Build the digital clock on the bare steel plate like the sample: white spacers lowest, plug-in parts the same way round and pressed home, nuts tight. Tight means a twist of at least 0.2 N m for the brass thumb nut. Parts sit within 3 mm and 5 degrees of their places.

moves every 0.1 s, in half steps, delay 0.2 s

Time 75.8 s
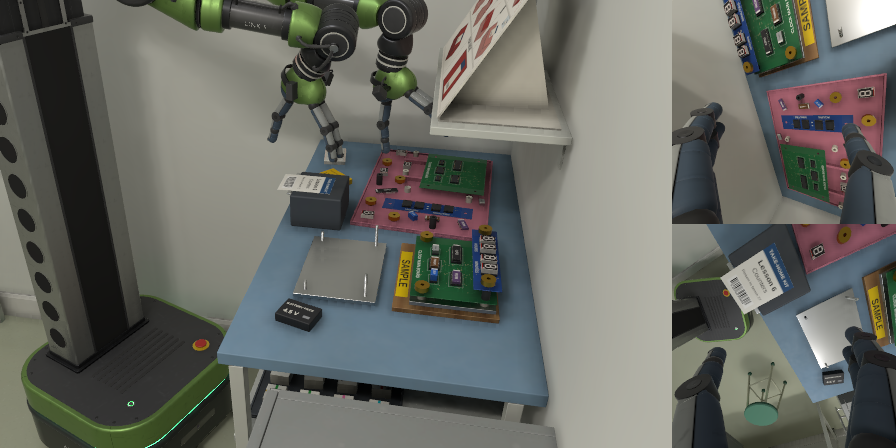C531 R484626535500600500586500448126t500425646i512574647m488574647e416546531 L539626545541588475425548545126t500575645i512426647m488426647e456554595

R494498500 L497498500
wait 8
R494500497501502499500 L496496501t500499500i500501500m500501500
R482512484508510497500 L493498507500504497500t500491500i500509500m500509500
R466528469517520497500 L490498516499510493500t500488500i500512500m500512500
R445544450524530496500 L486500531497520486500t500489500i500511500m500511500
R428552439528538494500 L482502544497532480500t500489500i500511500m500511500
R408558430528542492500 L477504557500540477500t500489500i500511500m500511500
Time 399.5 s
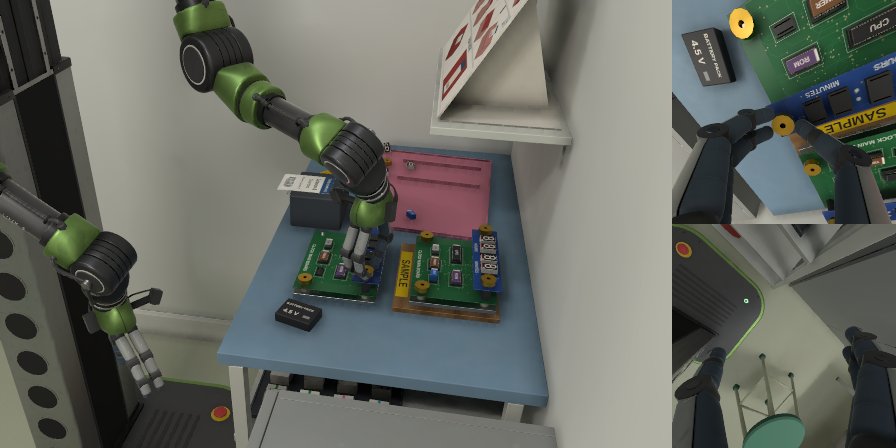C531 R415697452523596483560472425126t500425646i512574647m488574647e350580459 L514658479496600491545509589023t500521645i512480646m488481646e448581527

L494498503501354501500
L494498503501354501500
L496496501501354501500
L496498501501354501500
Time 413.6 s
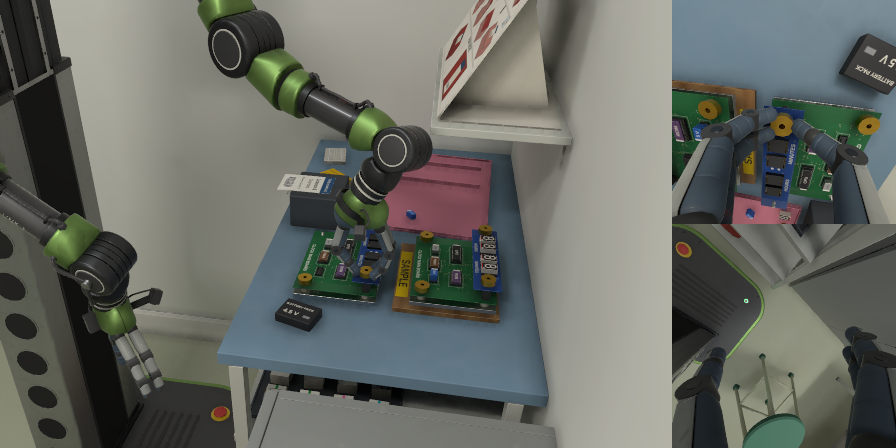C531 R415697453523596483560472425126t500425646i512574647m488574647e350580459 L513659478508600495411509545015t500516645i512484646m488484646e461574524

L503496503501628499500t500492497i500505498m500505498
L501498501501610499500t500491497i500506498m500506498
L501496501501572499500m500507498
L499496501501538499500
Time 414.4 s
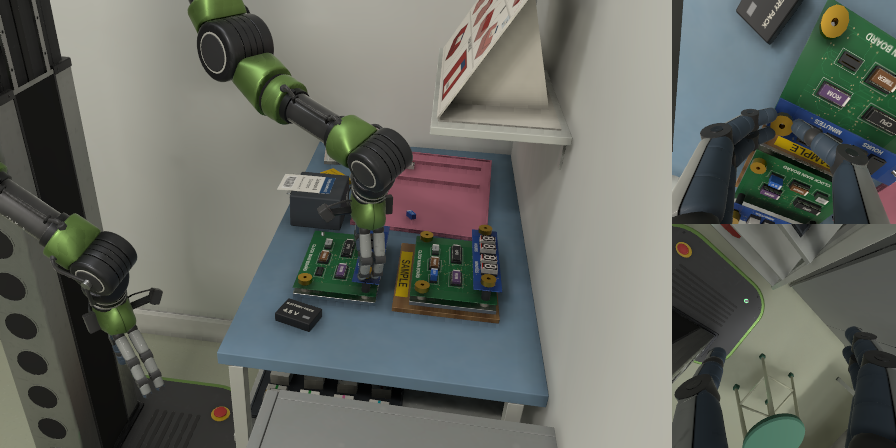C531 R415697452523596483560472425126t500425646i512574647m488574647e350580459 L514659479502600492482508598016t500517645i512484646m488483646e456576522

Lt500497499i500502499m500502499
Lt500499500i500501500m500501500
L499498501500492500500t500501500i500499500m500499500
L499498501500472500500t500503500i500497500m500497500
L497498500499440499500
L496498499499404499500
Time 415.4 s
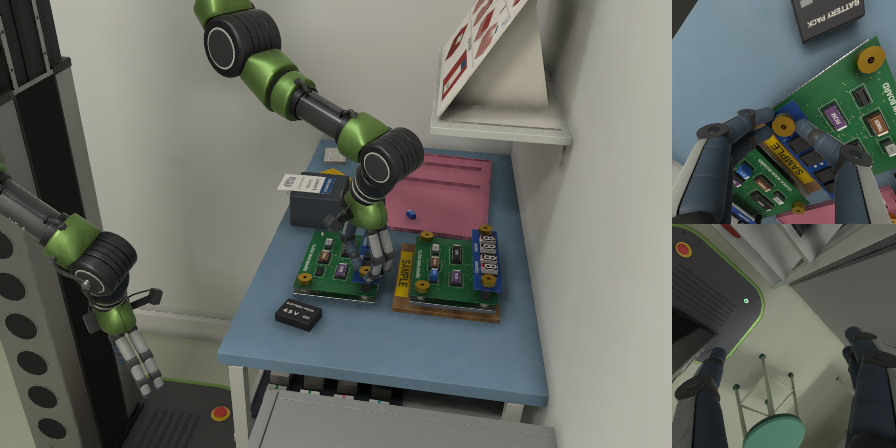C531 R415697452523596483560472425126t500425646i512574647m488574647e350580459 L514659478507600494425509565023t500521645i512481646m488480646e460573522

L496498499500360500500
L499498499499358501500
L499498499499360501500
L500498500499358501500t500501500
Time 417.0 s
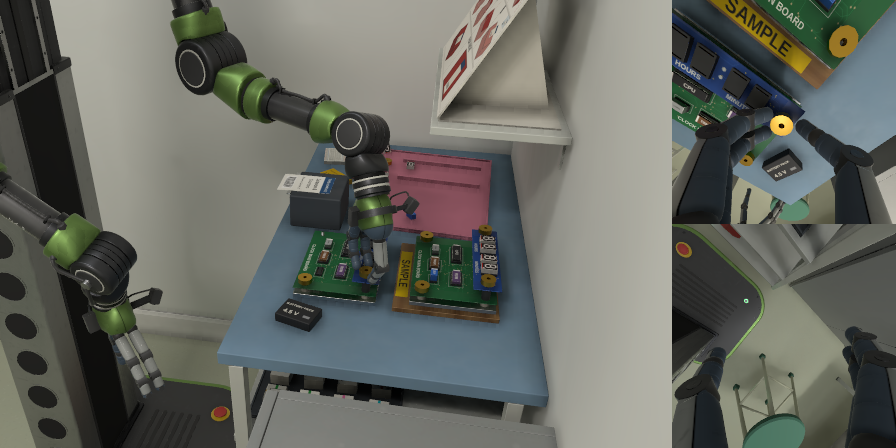C531 R415697453523596483560472425126t500425646i512574647m488574647e350580459 L514659478497600508537509407025t500522645i512480646m488479646e441588541

L499500501500502500500t500495500i500504500m500504500
L497500500500506500500
L497500500500520500500t500495500i500504500m500504500
L497498500500540500500t500499500i500499500m500504500
L496498501500576500500t500499500i500501500m500501500
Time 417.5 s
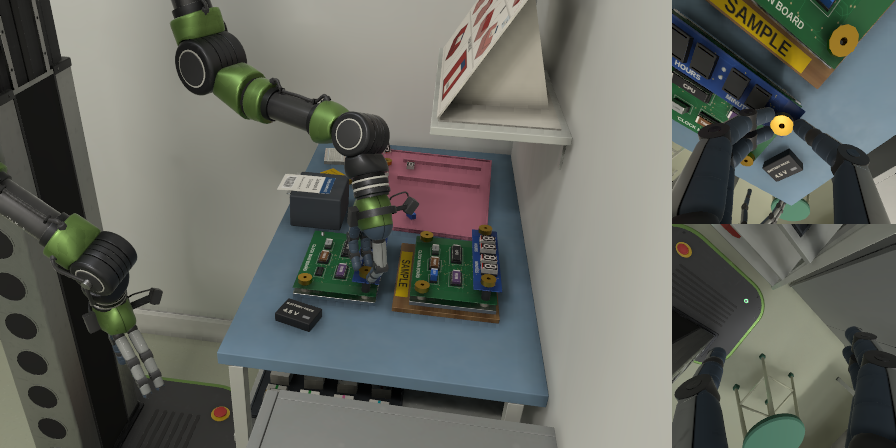C531 R415697453523596483560472425126t500425646i512574647m488574647e350580459 L514659477497600508531509405018t500518646i512482647m488483647e442588540

L496498501500608500500t500495498i500504499m500502499
L496500501500630500500t500491497i500507498m500504498
L496500501500638500500t500490496i500507498m500505498
L497498503499640501500t500490496m500506498
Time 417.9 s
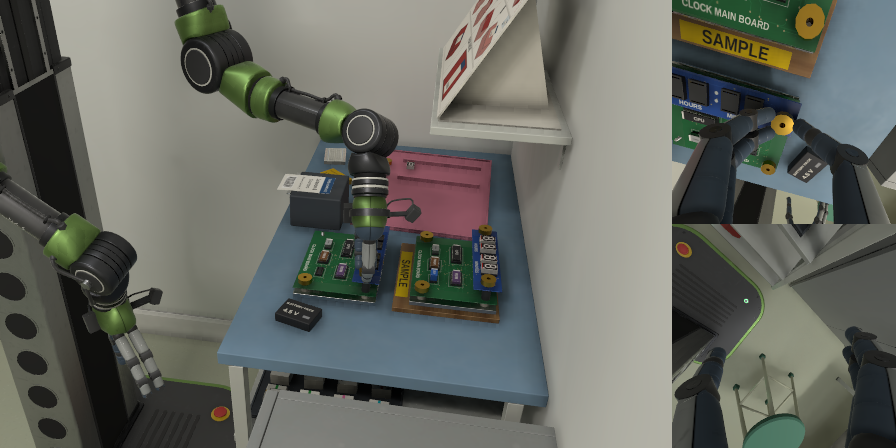C531 R415697452523596483560472425126t500425646i512574647m488574647e350580459 L514659478502600509481510402017t500517645i512483646m488484646e446586538

L496498504499640501500t500490496i500507498m500507498
L499498504499640501500
L499498504501642501500
L499496504501642501500
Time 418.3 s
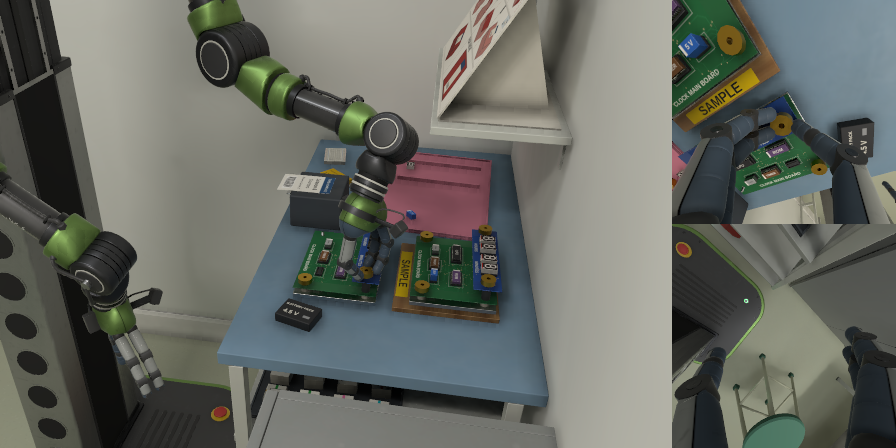C531 R415697453523596483560472425126t500425646i512574647m488574647e349580459 L513659478509600503411509456015t500516645i512483646m488484646e455581533

L499496504501642501500
L501496504501640501500
L501496504503640500500
L500496503501640499500
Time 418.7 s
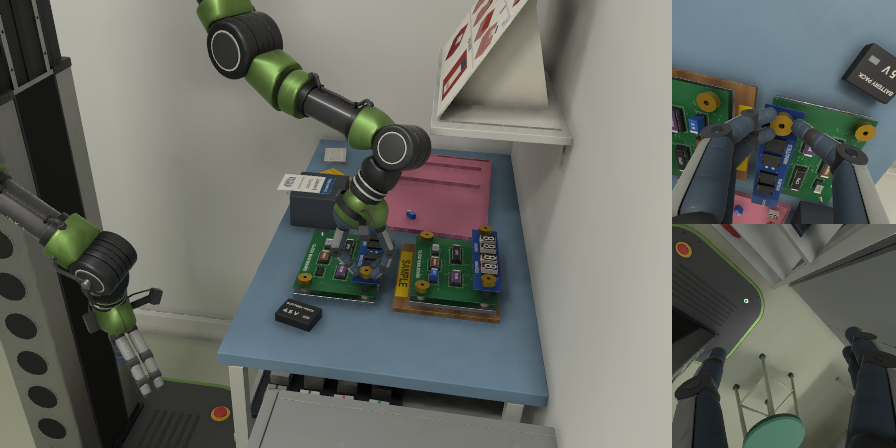C531 R415697453523596483560472425126t500425646i512574647m488574647e350580459 L513659478508600496407509535015t500516645i512484646m488484646e460575526

L501498501501640499500
L501498501501628499500
L501496501501610499500
L500496500501572499500
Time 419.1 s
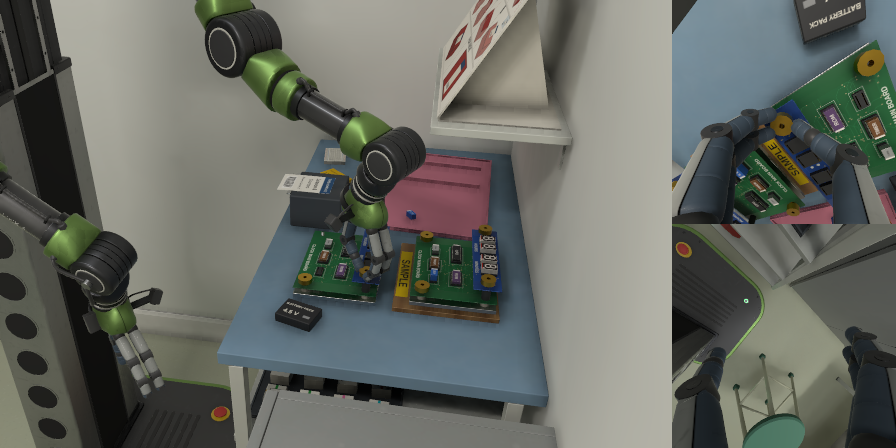C531 R415697453523596483560472425126t500425646i512574647m488574647e350580459 L514659479503600491459509591015t500516645i512484646m488484646e458574522

L500496500501538499500
hold
hold
hold
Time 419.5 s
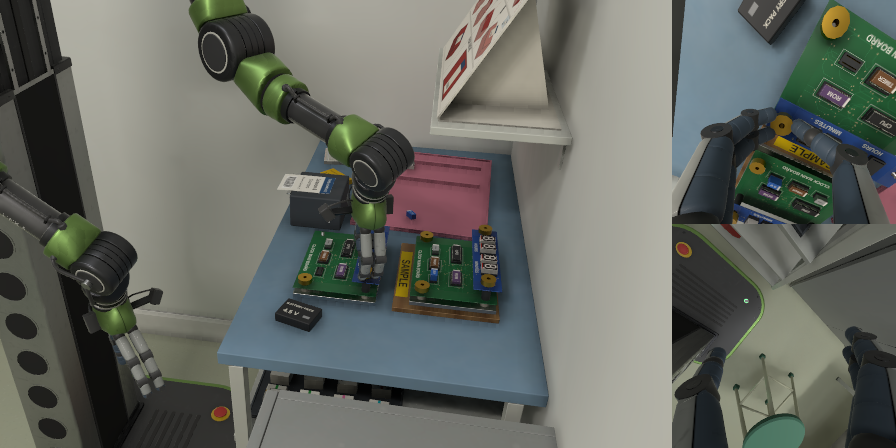C531 R415697452523596483560472425126t500425646i512574647m488574647e349580459 L514659479501600491481509598015t500516645i512484646m488484646e456576522

Lt500493497i500505498m500505498
Lt500497499i500502499m500502499
L497498500500482497500t500501500i500499500m500499500
L497498500501460496500t500502500i500498500m500498500
L496498499501422496500t500502500i500497500m500497500
L496498499501390499500t500502500
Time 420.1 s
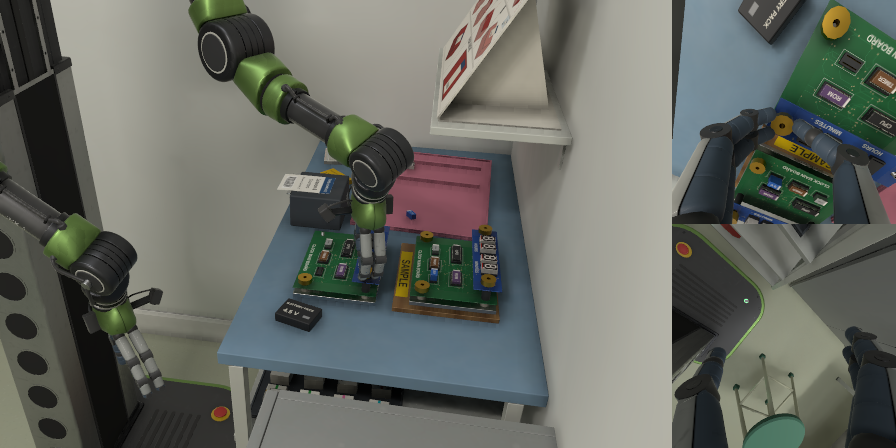C531 R415697452523596483560472425126t500425646i512574647m488574647e349580459 L514659479503600492469509595019t500519645i512482646m488482646e456576522

L497498500500368500500
L497498500500362500500
L497498500500360500500
L497498500500360500500
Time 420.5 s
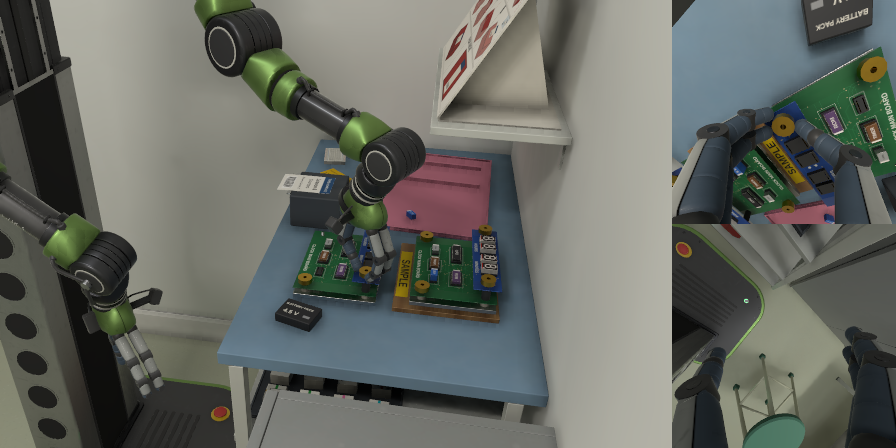C531 R415697452523596483560472425126t500425646i512574647m488574647e349580459 L513659478508600496418509557023t500520645i512480647m488480646e460573523

L497498500499360501500t500501500
L499498499499360501500
L499498499499360501500
L500498500499360501500m500499500
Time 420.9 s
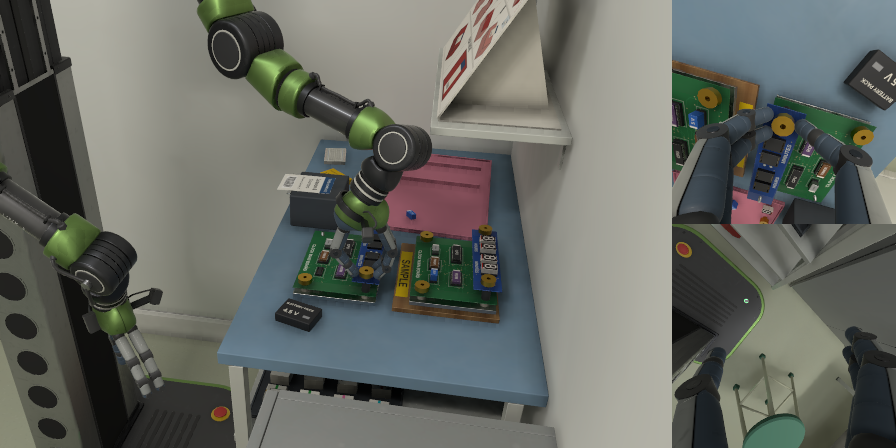C531 R415697452523596483560472425126t500425646i512574647m488574647e349580459 L513659478509600503403510480024t500521645i512480647m488480646e459577528

L500500500499360501500
L500500500500360500500
L500498500499360499500
L500498500499362499500
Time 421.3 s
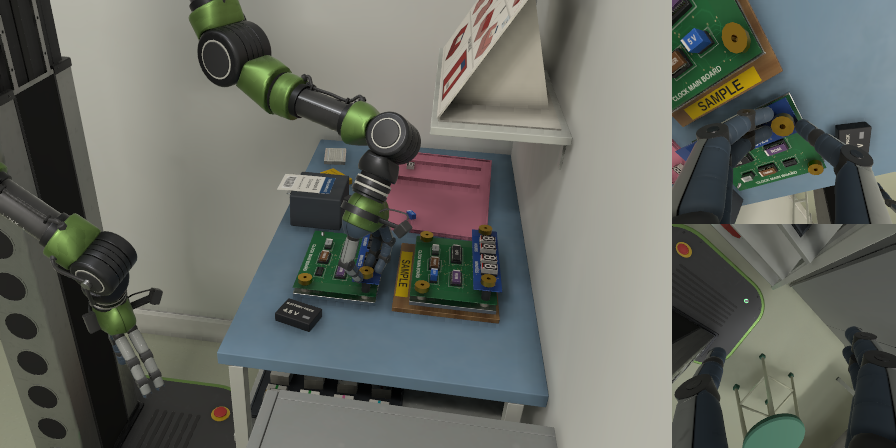C531 R415697453523596483560472425126t500425646i512574647m488574647e349580459 L514659478503600509449509415024t500521645i512480647m488480646e451583535

L500498500499374499500
L500498500499392499500
L500498500499428499500
hold
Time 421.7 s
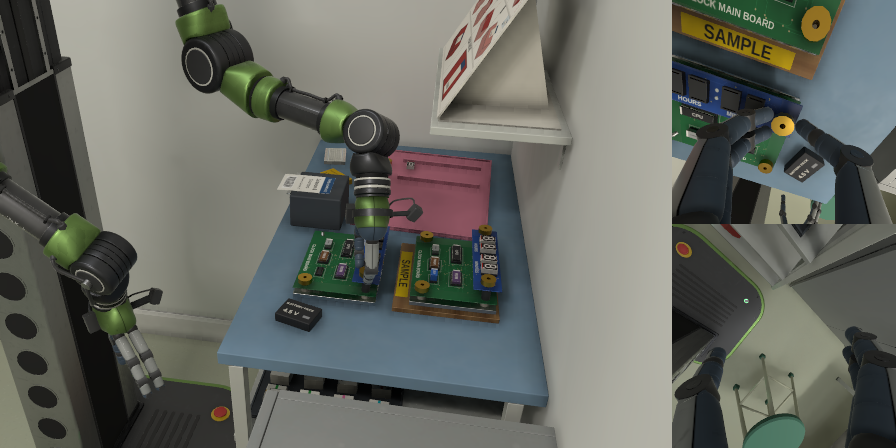C531 R415697453523596483560472425126t500425646i512574647m488574647e350580459 L514659478496600509527509404024t500521645i512480647m488480646e443587540

hold
hold
hold
L497498500500502500500t500496500i500504500m500504500
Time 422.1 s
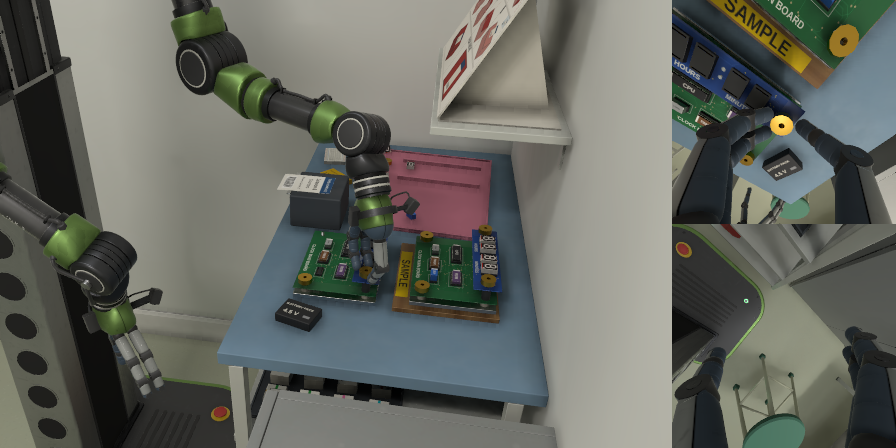C531 R415697453523596483560472425126t500425646i512574647m488574647e350580459 L514659477496600508536509407024t500521645i512480647m488480646e442588540

L496498501500506500500t500495500i500505500
L496498501500520500500i500505500m500504500
L497500500500540497500t500495500i500499500m500505500
L496500501500574497500t500501500
L496500501501606499500t500498499i500503499m500501500
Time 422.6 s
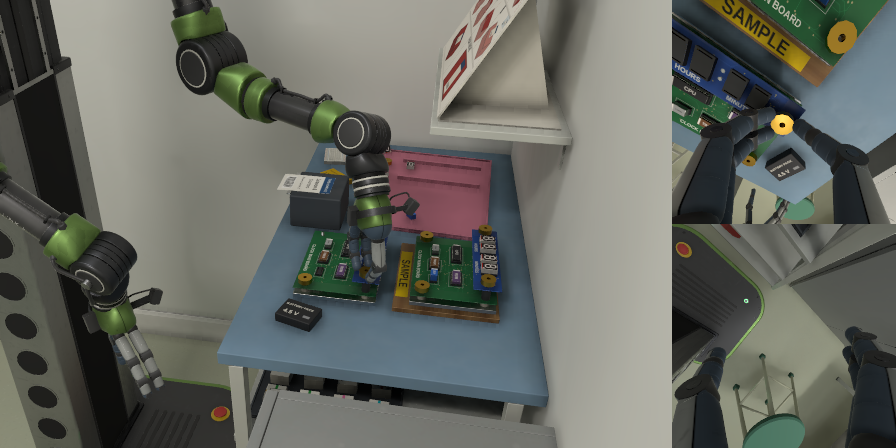C531 R415697453523596483560472425126t500425646i512574647m488574647e350580459 L514659478497600508527509404018t500518646i512482647m488483647e442588540

L497500503500630500500t500494497i500507498m500503498
L496498501499638501500t500489496i500509497m500505498
L497498503499640501500t500488495i500509497m500506497
L497498503499640501500t500489496
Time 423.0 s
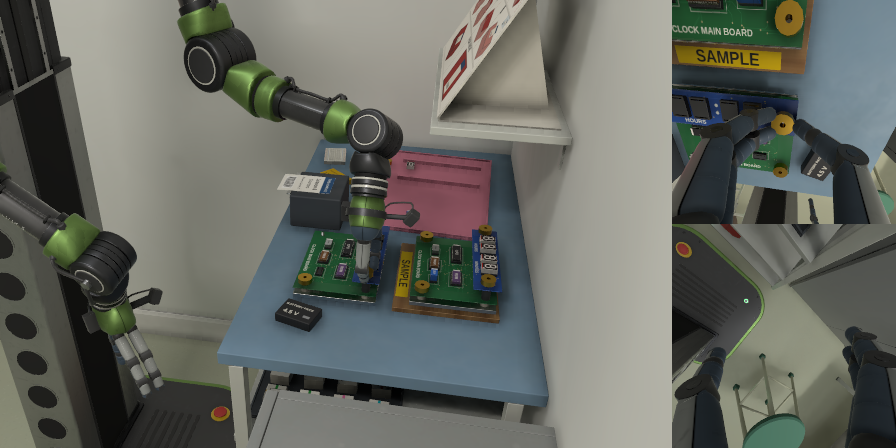C531 R415697452523596483560472425126t500425646i512574647m488574647e349580459 L513659478505600508452510413016t500517645i512483646m488485646e448585537

L497498503499642501500m500507498
L499496504501642501500
L499496504501642501500
L500496503501640501500
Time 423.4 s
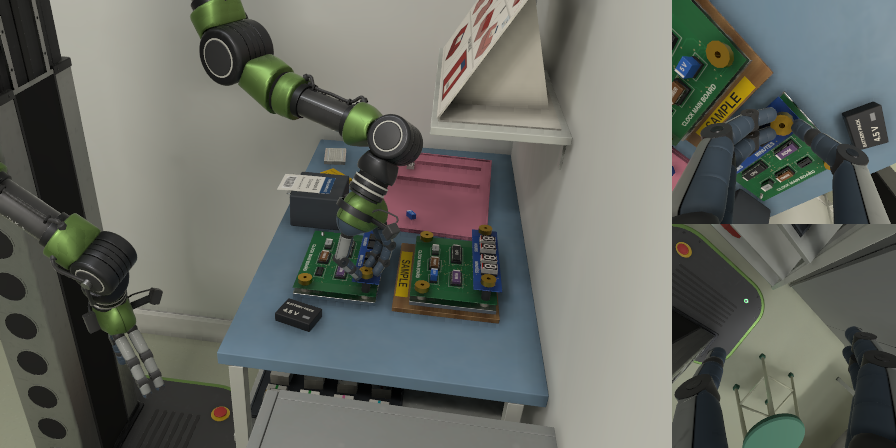C531 R415697453523596483560472425126t500425646i512574647m488574647e350580459 L513659478509600502404510475015t500517645i512484646m488485646e457579531

L500496503501640501500
L500496503501640501500
L500496503501642499500
L500496503501640499500
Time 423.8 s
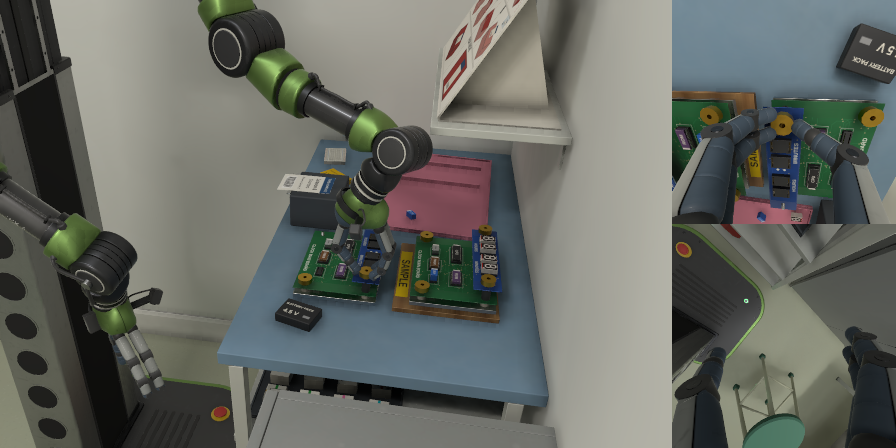C531 R415697453523596483560472425126t500425646i512574647m488574647e350580459 L513659479508600495411509544015t500517645i512484646m488485646e461574524

L501496501501628499500
L501496501503610500500
L499496501503572500500
L499496501501538499500
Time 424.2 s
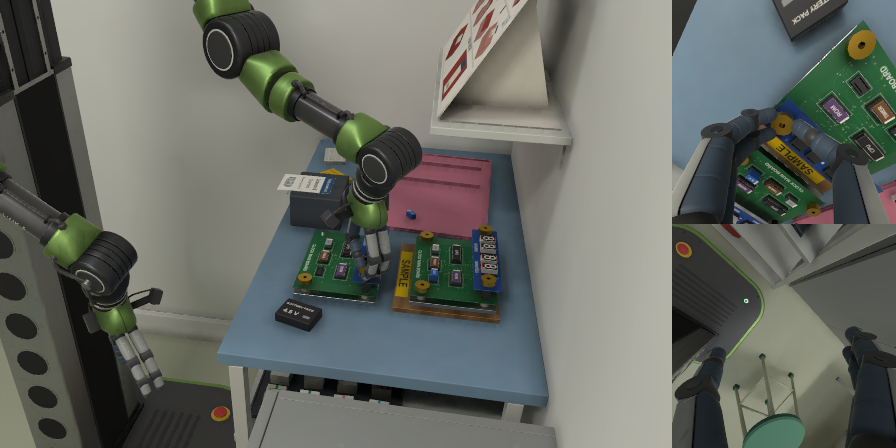C531 R415697453523596483560472425126t500425646i512574647m488574647e349580459 L514659479502600491471509595015t500517645i512484646m488485646e457575522

hold
hold
hold
L497498500501502499500t500492497i500506498m500505498
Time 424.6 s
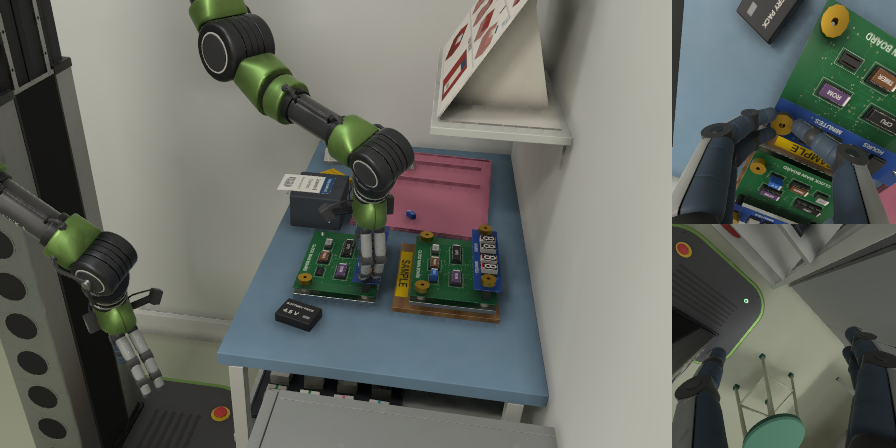C531 R415697452523596483560472425126t500425646i512574647m488574647e349580459 L514659479501600491481509598015t500517645i512484646m488485646e456576522

L497498500501500499500t500497499i500502499m500502499
L497498500500482497500t500501500i500499500m500499500
L494498500500458497500t500502500i500498500m500498500
L494498500500420497500t500503500i500497500m500497500
L496498499501390499500t500502500
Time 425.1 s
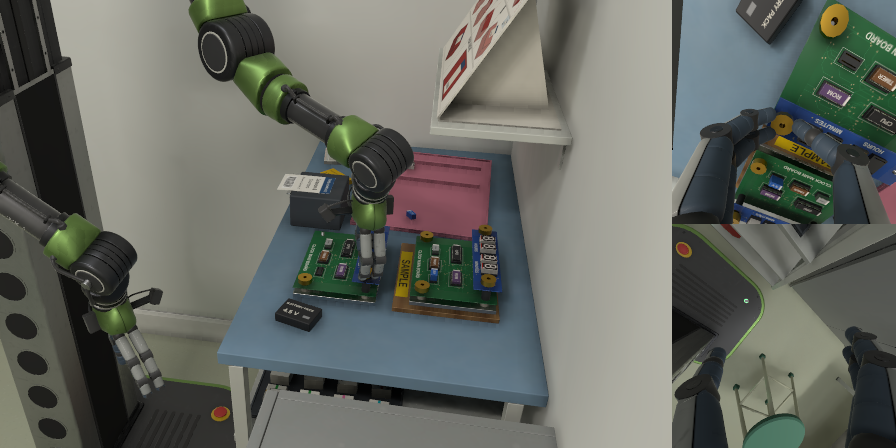C531 R415697452523596483560472425126t500425646i512574647m488574647e349580459 L514659479502600491473509596019t500519645i512482647m488483646e456575522

L497498500501370499500
L497498500500362500500
L497498500500360500500
L497498500499360501500t500499500
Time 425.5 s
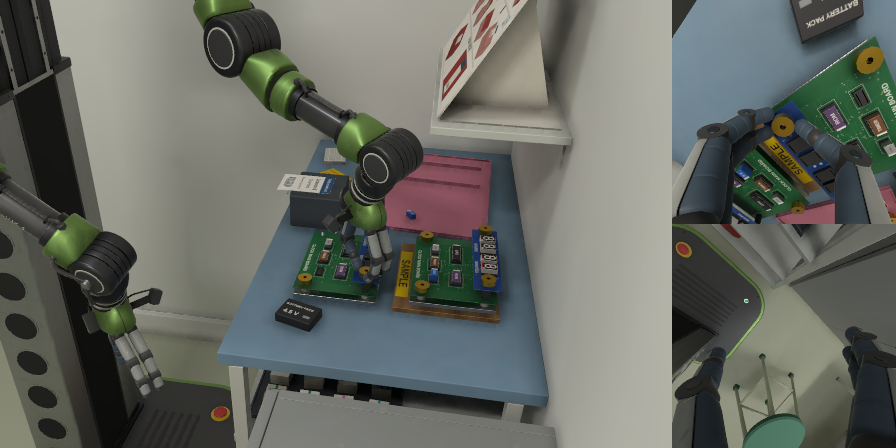C531 R415697452523596483560472425126t500425646i512574647m488574647e350580459 L513659478508600496419509557023t500521645i512480647m488481646e460573523

L497498500499360501500m500499500
L499498499499360501500
L499498499499360501500
L500498500499360501500t500501500
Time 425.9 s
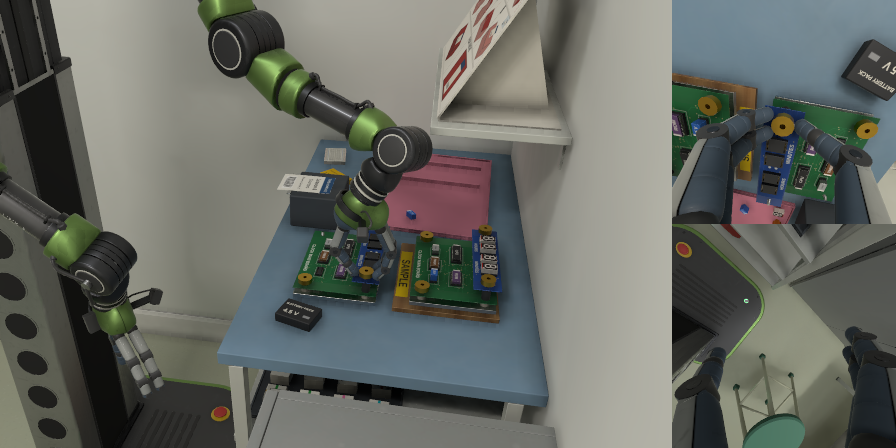C531 R415697453523596483560472425126t500425646i512574647m488574647e349580459 L513659478509600503403509480022t500520645i512480647m488480646e459577529

L500498500499360501500
L500498500500360500500
L500498500500360500500
L500498500499362499500
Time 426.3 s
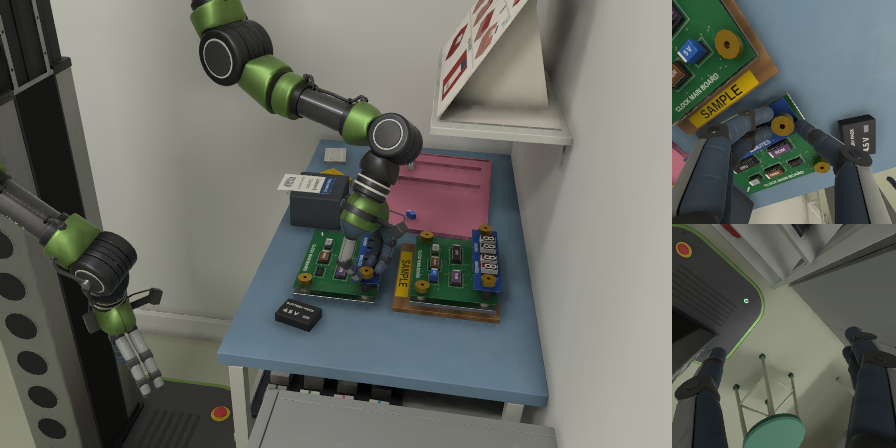C531 R415697453523596483560472425126t500425646i512574647m488574647e349580459 L514659478504600508440509420023t500521645i512480647m488480646e451583536

L500498500499374499500t500501500
L500498500499392499500
L500498500499428499500
hold
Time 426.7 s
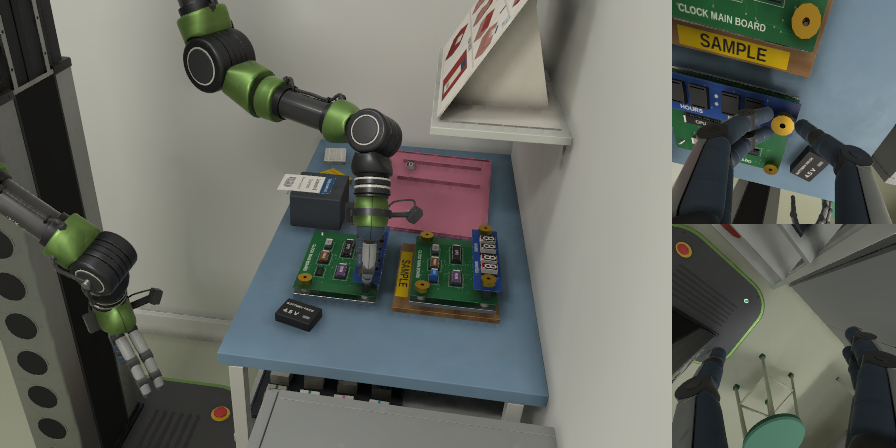C531 R415697453523596483560472425126t500425646i512574647m488574647e350580459 L514659478497600509521509403024t500521645i512480647m488480646e443587540

hold
hold
hold
L499500501500502500500t500496500i500504500m500504500
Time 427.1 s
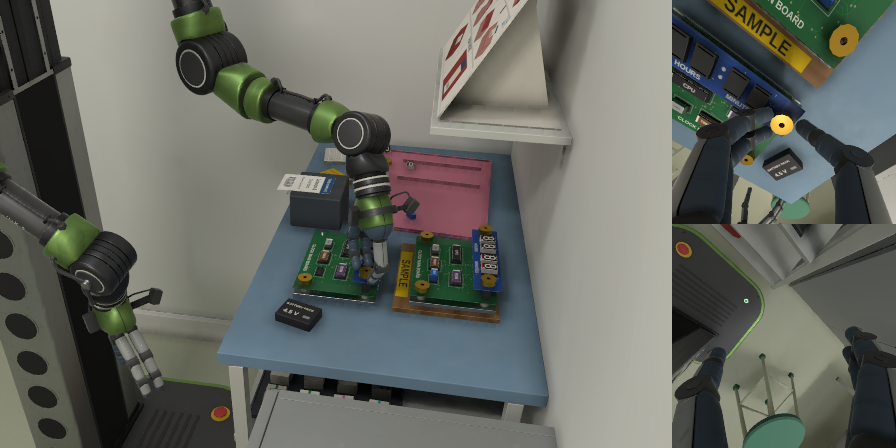C531 R415697453523596483560472425126t500425646i512574647m488574647e350580459 L514659477496600508536509407024t500522645i512480647m488480646e442588540

L499500501500506500500i500505500m500505500
L497500500500520500500t500496500i500505500
L497498500500540497500t500496500i500499500m500499500
L496498501500574497500t500499499i500502499m500502499
L496500501501606499500t500495498i500506498m500505498
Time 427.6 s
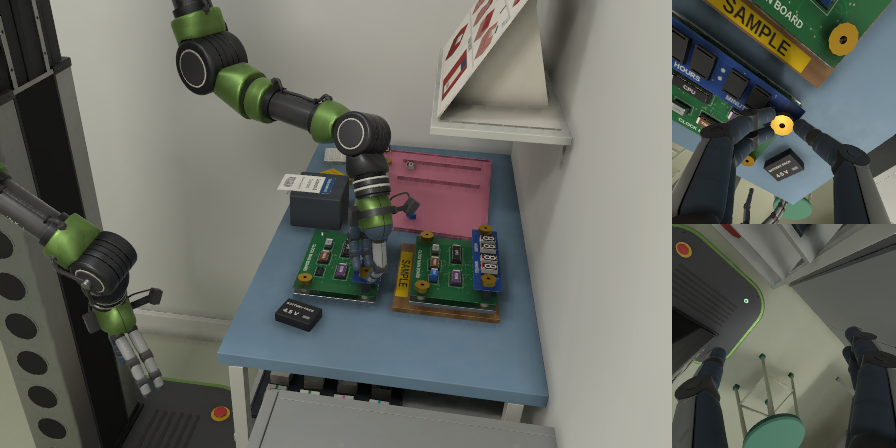C531 R415697453523596483560472425126t500425646i512574647m488574647e350580459 L514659477497600508527509404018t500518646i512482647m488483647e442588540

L496500501500630500500t500491496i500509497m500509497
L496498501499638501500i500507498m500507498
L496498501499640501500
L497498503499640501500t500491497i500507498m500507498
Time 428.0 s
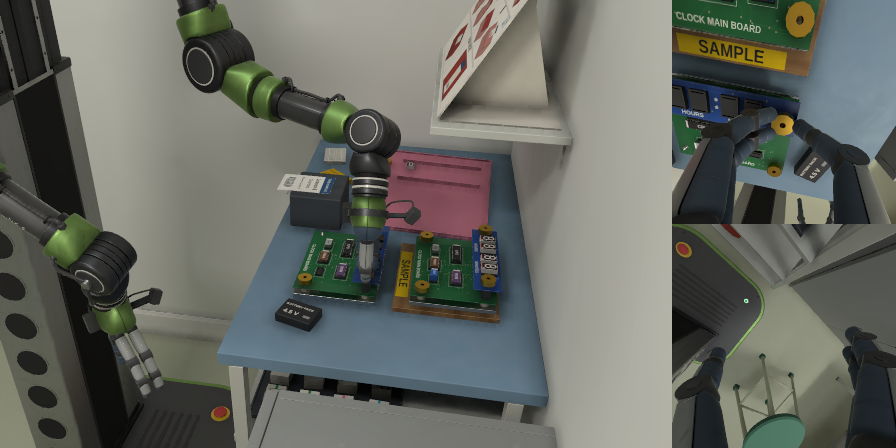C531 R415697452523596483560472425126t500425646i512574647m488574647e350580459 L514659478504600509461510408016t500517645i512484646m488484646e449585537

L497498503499640501500
L497496503499640501500
L497498503500640500500
L499498504500642500500
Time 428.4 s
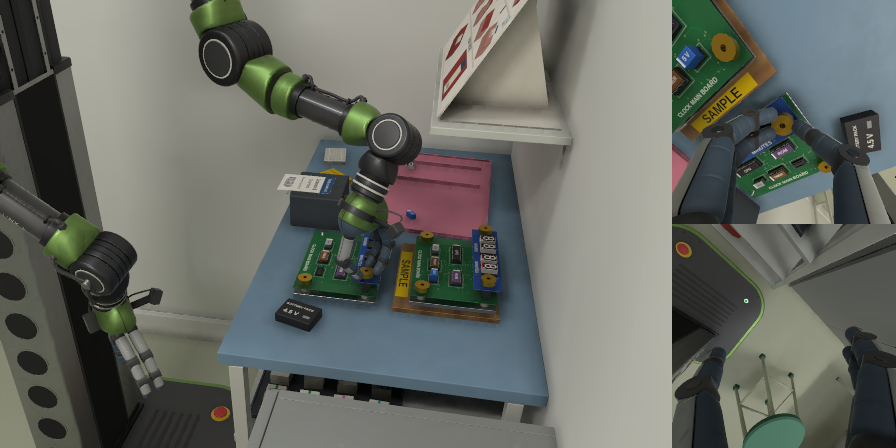C531 R415697453523596483560472425126t500425646i512574647m488574647e350580459 L513659478509600503407509465015t500517645i512484646m488484646e457579531

L499498504503642500500
L499496504503642500500
L500496503501640499500
L501498504500638500500
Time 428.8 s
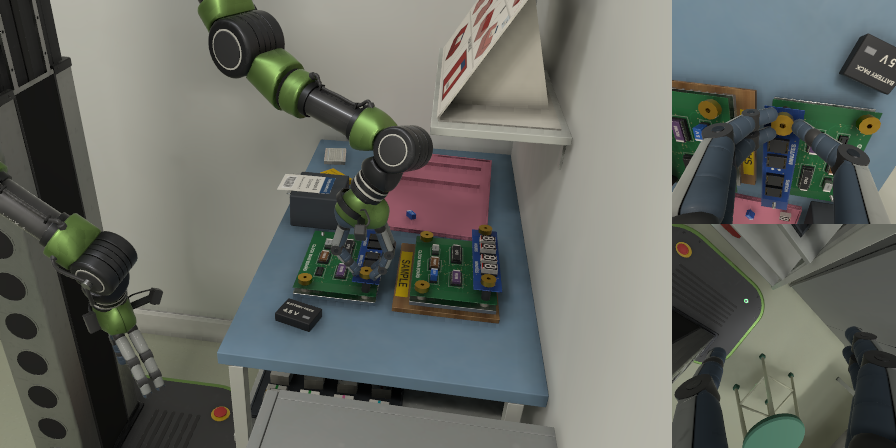C531 R415697453523596483560472425126t500425646i512574647m488574647e349580459 L513659478508600495411509545015t500517645i512484646m488484646e461574524

L500498503501628499500
L500498503501610499500
L500498503503572497500
L499498501501538499500
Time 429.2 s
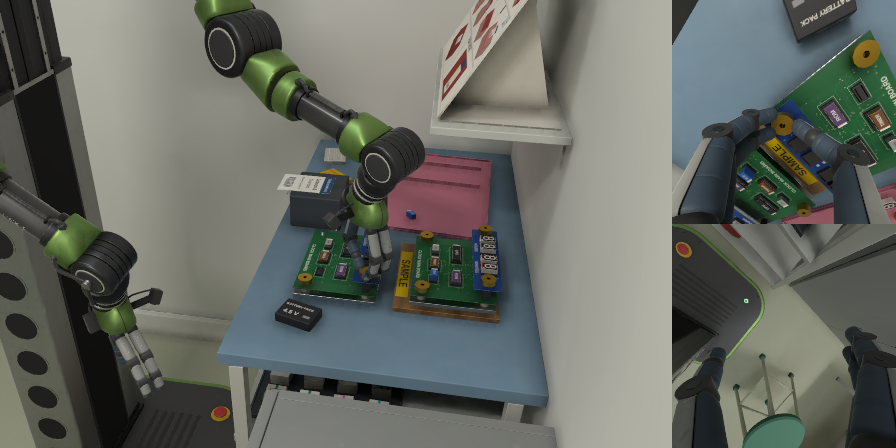C531 R415697452523596483560472425126t500425646i512574647m488574647e349580459 L514659479503600491459509591015t500517645i512484646m488484646e457575522

hold
L499498501
hold
hold
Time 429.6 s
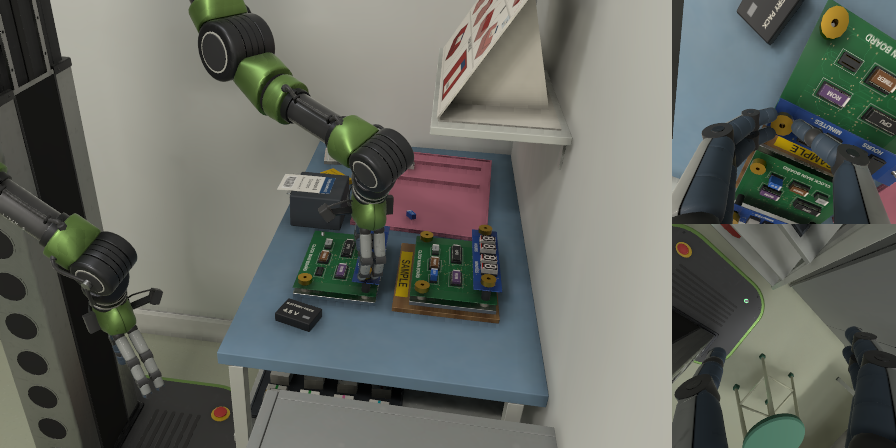C531 R415697452523596483560472425126t500425646i512574647m488574647e349580459 L514659479501600492481508598015t500517645i512484647m488484646e456576522

Lt500496499i500504499m500504499
L499498501500498497500t500501500i500501500m500501500
L497498500500482497500t500501500i500498500m500499500
L497498500499458496500t500502500i500497500m500497500
L497498500500422497500t500502500
L497500500500390497500
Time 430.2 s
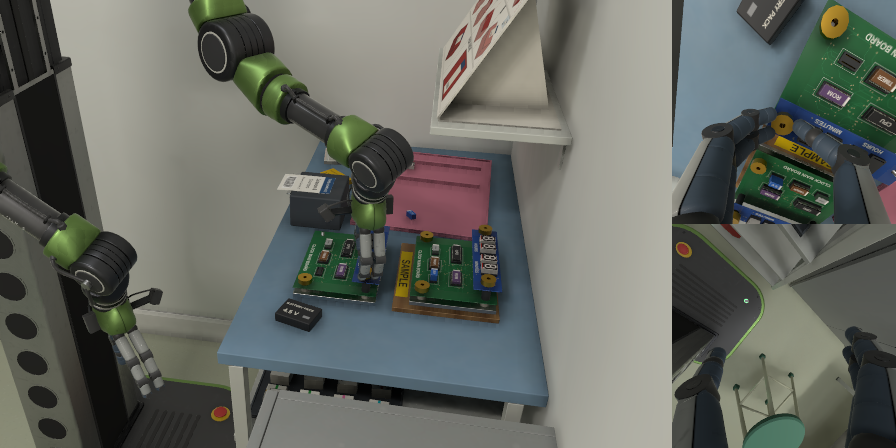C531 R415697452523596483560472425126t500425646i512574647m488574647e349580459 L514659479502600492477508597018t500519645i512483647m488483647e456575522

L497498500500370500500
L497498500500362500500i500499500m500499500
L497498500500360500500
L497498500500360500500i500499500
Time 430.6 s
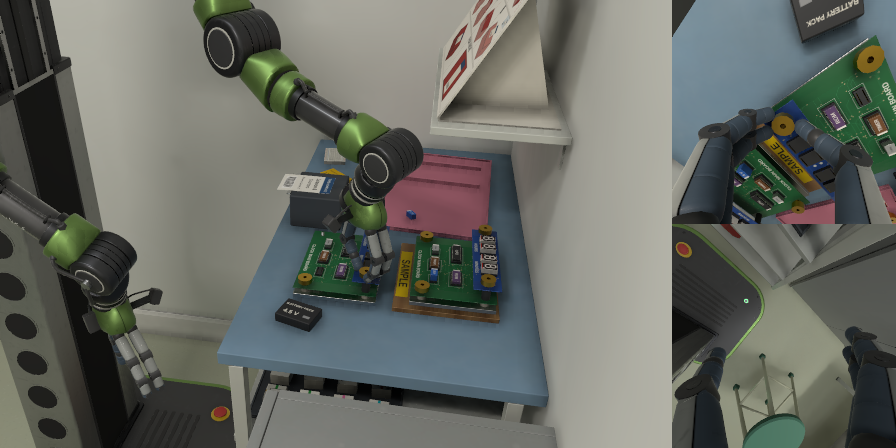C531 R415697452523596483560472425126t500425646i512574647m488574647e350580459 L513659478508600496419509557023t500521645i512481647m488481647e460573523

L497498500499360501500
L499498499499360501500
L499498499499360501500
L499498499500360500500
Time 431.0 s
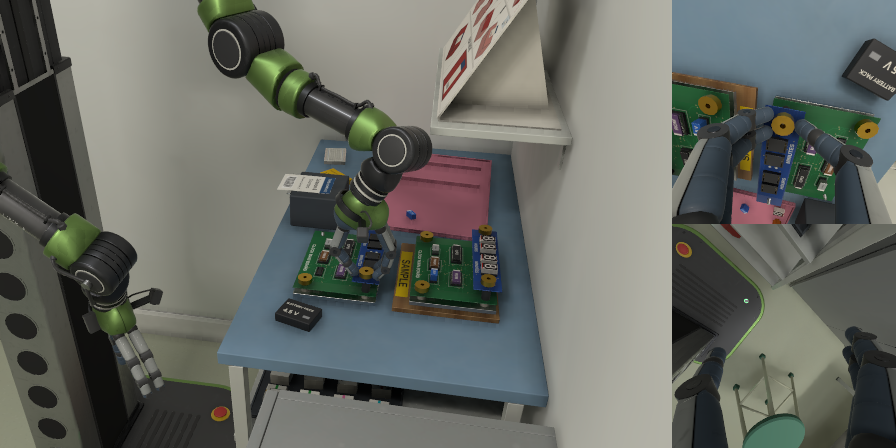C531 R415697452523596483560472425126t500425646i512574647m488574647e349580459 L513659478509600502401510490023t500521645i512480647m488480647e459577529

L499498499500360500500t500501501
L500498500499360499500
L501500501499360499500t500501500
L501500501499362499500
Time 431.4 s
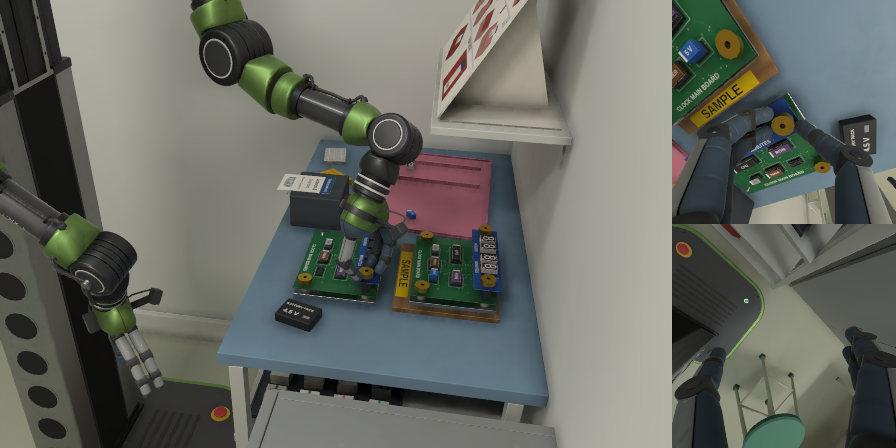C531 R415697453523596483560472425126t500425646i512574647m488574647e349580459 L514659478505599509440510421024t500521646i512480647m488480647e451583535

L500498500497374500500
L500498500497392500500
L499498499499428499500
hold
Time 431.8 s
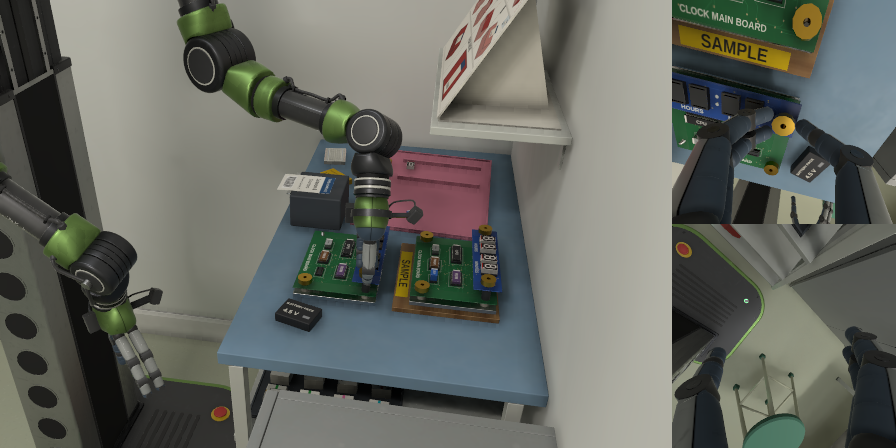C531 R415697453523596483560472425126t500425646i512574647m488574647e350580459 L514659478497600509514510401024t500522645i512480647m488480647e443587540

hold
hold
hold
Lt500496500i500505500m500505500
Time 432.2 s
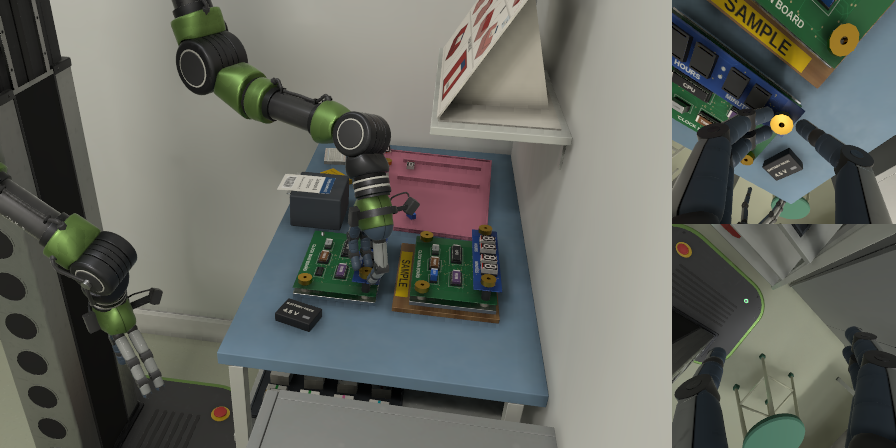C531 R415697452523596483560472425126t500425646i512574647m488574647e350580459 L514659477496600508536509407025t500522645i512480647m488480647e442588540

L499498501500506500500t500495500i500506500
L499498501499520499500i500506500m500505500
L497498500499540499500t500495500i500500499m500501499
L496500501499574499500t500498499i500504498m500503499
L496500501499608499500t500494497i500507497m500506498
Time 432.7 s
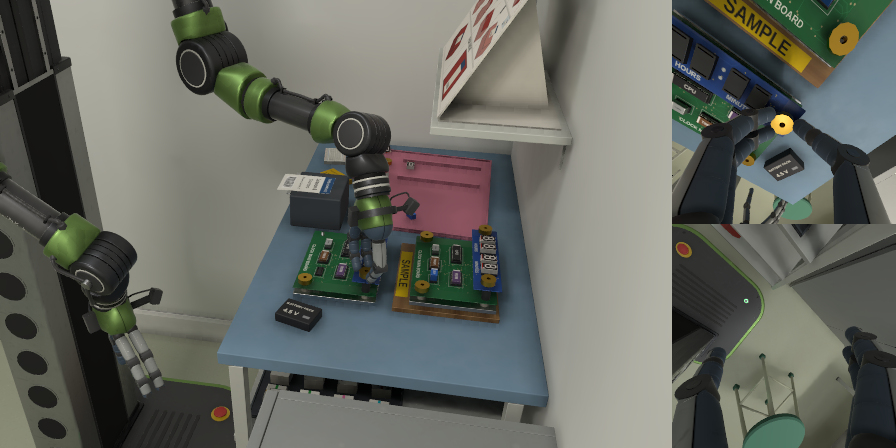C531 R415697453523596483560472425126t500425646i512574647m488574647e350580459 L514659478497600508527509404017t500518646i512483648m488484647e442588540

L496500501500630500500t500493497i500509497m500507498
L496498501500638500500i500507498
L496498501499640501500t500492497i500507498m500506498
L497498503499640501500t500491497i500508498m500507498
